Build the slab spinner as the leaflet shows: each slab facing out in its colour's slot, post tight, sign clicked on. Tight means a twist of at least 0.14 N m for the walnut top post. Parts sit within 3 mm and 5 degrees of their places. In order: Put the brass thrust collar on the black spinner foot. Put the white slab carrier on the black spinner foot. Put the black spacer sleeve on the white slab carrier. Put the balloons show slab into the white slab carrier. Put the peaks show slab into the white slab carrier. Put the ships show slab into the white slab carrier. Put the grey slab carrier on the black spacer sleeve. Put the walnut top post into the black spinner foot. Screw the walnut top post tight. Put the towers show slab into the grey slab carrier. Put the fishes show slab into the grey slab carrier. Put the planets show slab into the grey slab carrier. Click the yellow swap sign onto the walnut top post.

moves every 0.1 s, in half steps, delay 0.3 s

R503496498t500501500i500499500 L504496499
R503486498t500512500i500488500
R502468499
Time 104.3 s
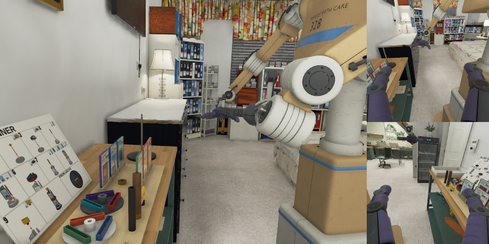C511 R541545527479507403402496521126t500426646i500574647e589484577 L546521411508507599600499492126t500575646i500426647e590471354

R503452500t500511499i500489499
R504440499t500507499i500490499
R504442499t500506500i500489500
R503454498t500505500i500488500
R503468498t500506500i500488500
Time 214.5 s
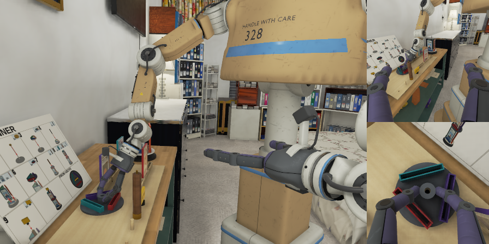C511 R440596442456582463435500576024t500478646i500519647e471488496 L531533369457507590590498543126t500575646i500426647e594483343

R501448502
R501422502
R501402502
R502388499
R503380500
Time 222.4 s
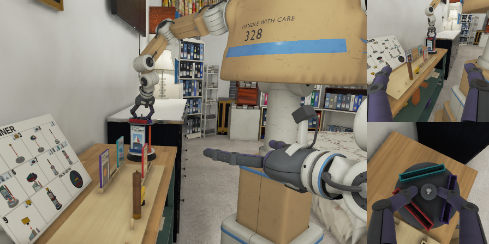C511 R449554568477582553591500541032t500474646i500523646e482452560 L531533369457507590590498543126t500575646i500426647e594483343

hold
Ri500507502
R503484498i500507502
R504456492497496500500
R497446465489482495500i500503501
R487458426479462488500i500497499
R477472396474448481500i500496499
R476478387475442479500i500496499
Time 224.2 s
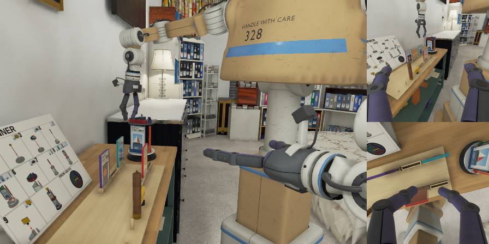C511 R447543507492600503533500594035t500474646i500526647e473455550 L531533369457507590590498543126t500575646i500426647e594483343

R548512388498488487500e462492392
R545512387496490488500e472494388
R543512388497494492500e484506391
R540512383498500497500
R533514381500510500500
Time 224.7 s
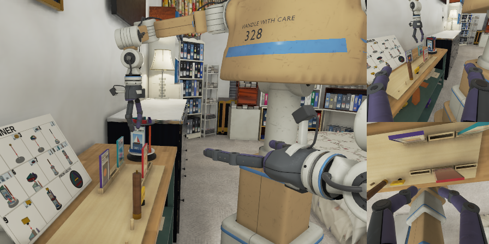C511 R459547476505600500519499598035t500474646i500526647e462457524 L531533369457507590590498543126t500575646i500426647e594483343

R524514382499520506500
R520518383500528510500
R516522385502532513500
R514532409503526510500
R508544453500514507500
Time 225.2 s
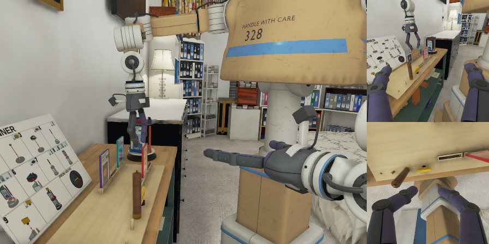C511 R468552444507600499523499597035t500474646i500526647e461461493 L531533369457507590590498543126t500575646i500426647e594483343

R502540486
R498520501
hold
hold
R501496502
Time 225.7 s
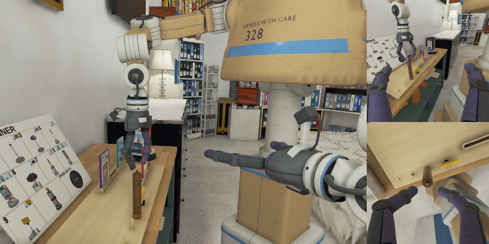C511 R471561424500600500541499591035t500474646i500526647e470467472 L531534368457507590590498543126t500575646i500426647e594483343

hold
hold
R499496506
hold
hold
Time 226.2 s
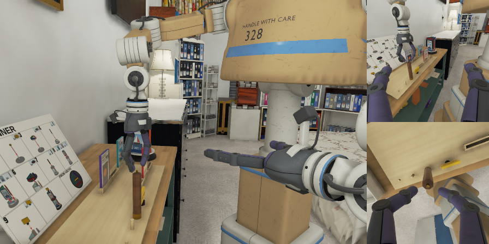C511 R471562424500600500541500591035t500474646i500526647e470468472 L531533368457507590590498543126t500575646i500426647e594483343

hold
R501518502500502500500
R500538503
R501546504501502502500
R501546504
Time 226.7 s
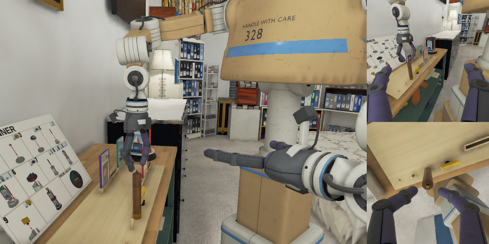C511 R470562424500600500541500591035t500474646i500526647e470468472 L531533369457507590590498543126t500575646i500426647e594483343

R502542503
R502534503
R502520503
hold
hold
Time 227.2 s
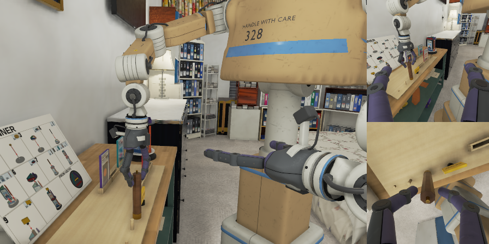C511 R470574424500600501542499591035t500474646i500526647e475475469 L531533368457507590590498543126t500575646i500426647e594483343

hold
hold
hold
R503498505
hold
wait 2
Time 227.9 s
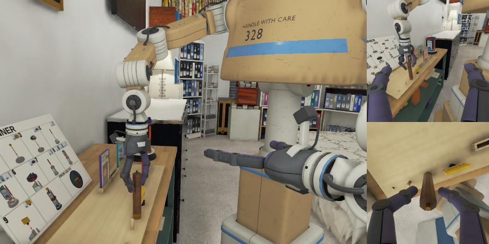C511 R470577424499600500542500591035t500474646i500526647e476476469 L531533368457507590590498543126t500575646i500426647e594483343

Rt500504500i500495500
hold
Rt500504500i500495500
Rt500504500i500495500
Rt500504500i500495500
Rt500504500i500495500
Rt500499500i500499499
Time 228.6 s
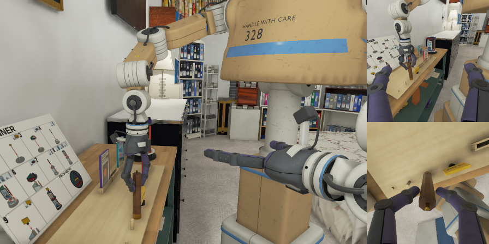C511 R470577425499600500542500591027t500478646i500522647e476476469 L531533368457507590590498543126t500575646i500426647e594483343

Rt500512495i500481492
Rt500524489i500465481
Rt500533482i500456471
R501484504
R501462504
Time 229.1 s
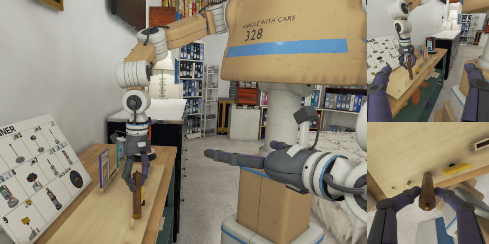C511 R470577425499600500542500591019t500481645i500517646e476476469 L531533368457507590590498543126t500575646i500426647e594483343

R501438504
R499420506
R491416529500488500500
R474432567502470499500
R458448596500458497500
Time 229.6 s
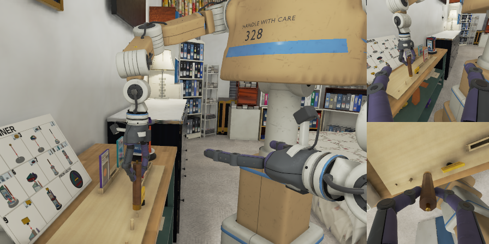C511 R470568425499600500542500591017t500482645i500517646e473473471 L531533368457507590590498543126t500575646i500426647e594483343

R453458607500452497500
R456460607502452499500
R460460609502454499500e481456597
R463462610500454500500
R467462612500456500500
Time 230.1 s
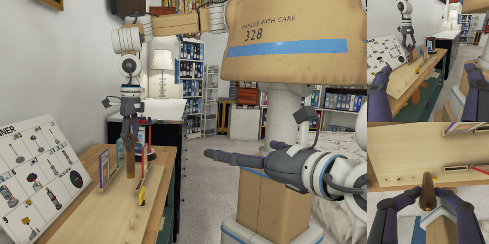C511 R461553445499600500511500599017t500482645i500517646e462461491 L531533369457507590590498543126t500575646i500426647e594483343

R471462614502458499500
R478464611502460499500
R482464613502462499500
R487466613503466500500
R490466617501466502500
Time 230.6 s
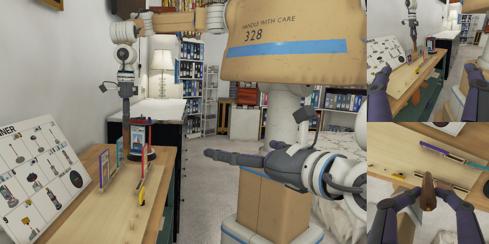C511 R451543475499600499470501595017t500482645i500517646e460451520 L531533369457507590590498543126t500575646i500426647e594483342

R495466617500468500500
R499472592502474499500
R501480556502484499500
R498488528503492500500
R499490520503496500500
